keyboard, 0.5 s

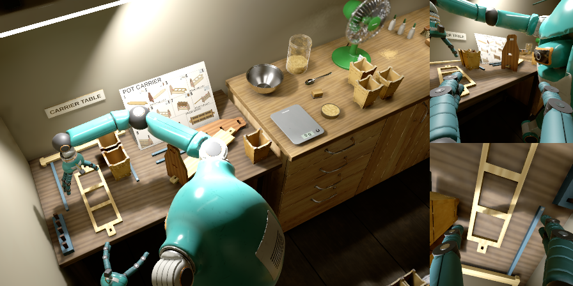R -580 1342 987, 3 100 2, -67 4 -74, 126, tips 0 -75 146, 12 74 147, -12 74 147. L -347 1339 661, 24 1 97, 97 0 -24, 126, tips 0 75 145, 12 -74 147, -12 -74 147. Base. Camera 1443, -2 75 66, 100 2 0

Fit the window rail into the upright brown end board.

R> d21 f24 w16 k1 e17 j1
